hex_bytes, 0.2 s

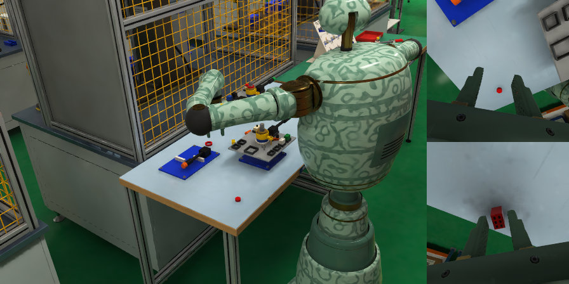R 571 957 1951, -1 100 -1, 0 1 100, 30. L -47 780 1473, 0 100 0, 99 0 17, 43. Base. Camera 990, -3 49 87, 100 7 0

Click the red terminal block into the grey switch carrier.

7FC8028477F07F3801BAB8008008008008008009BB800800800
